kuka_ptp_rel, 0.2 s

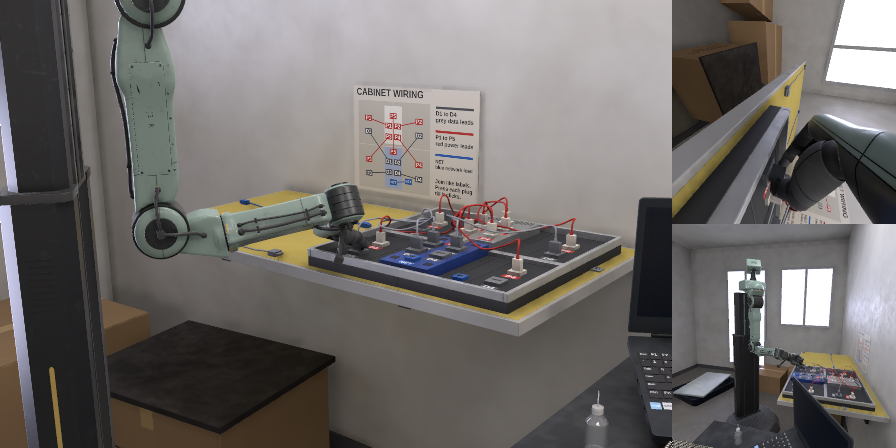R joints -4 -7 106 64 -82 -145, 472 241 51, 65 56 -52, -64 77 2, 8, tips 20 36 148, 21 74 150, 9 54 75, -13 51 67. Torso joints 731. Base. Camera 161 -1481 531, 15 96 -24, 99 -16 -2

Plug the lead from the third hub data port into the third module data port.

PTP_REL {A1 0.19, A2 -0.03, A3 0.03, A4 0.05, A5 -0.17, A6 -0.08}
SET_thumb({thumb_x -3.8, thumb_y -22.3, thumb_z 6.1})
SET_index({index_x -3.8, index_y 22.2, index_z 7.1})
